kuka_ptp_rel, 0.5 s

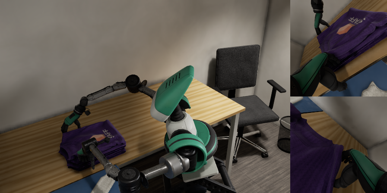R joints -51 140 44 63 139 -37 -28, 716 -291 72, 3 1 -100, 88 48 3, 70, tips 12 4 124, 21 89 126, 4 89 125, -13 90 122, -28 92 108. L joints 104 31 -89 90 91 -57 -4, 576 -5 69, -1 6 -100, -47 88 6, 68, tips 15 -4 125, 21 -87 126, 4 -88 125, -12 -90 122, -27 -92 108. Torso joints 145. Base. Camera 299 1257 1209, -3 -86 -50, -100 6 -4

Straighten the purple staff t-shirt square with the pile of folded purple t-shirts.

R: PTP_REL {A1 -0.40, A2 -1.18, A3 2.31, A4 2.26, A5 -4.70, A6 0.18, A7 3.62}
R: SET_thumb({thumb_x 3.1, thumb_y 0.6, thumb_z -0.4})
L: PTP_REL {A1 -0.07, A2 -1.45, A3 0.06, A4 -1.60, A5 0.03, A6 -0.06, A7 -0.18}
L: GRIP(71.4)
L: SET_index({index_x 0.0, index_y -1.1, index_z 0.5})
L: SET_middle({middle_x 0.3, middle_y -1.3, middle_z 0.2})
